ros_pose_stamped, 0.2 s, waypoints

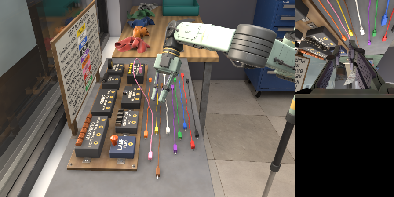R 703 46 106, 27 60 -75, -93 36 -5, 18. Base. Camera 697 854 594, 5 -85 -52, -100 -4 -2
pose: {position: {x: 0.7030, y: 0.0459, z: 0.1062}, orientation: {x: -0.536, y: 0.768, z: 0.179, w: 0.302}}
gripper: {position: 0.0181}
base: {forward: 0.0000, left: 0.0000, turn_left: 0.000}

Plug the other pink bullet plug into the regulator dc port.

pose: {position: {x: 0.7068, y: 0.0992, z: 0.1012}, orientation: {x: -0.585, y: 0.740, z: 0.189, w: 0.272}}
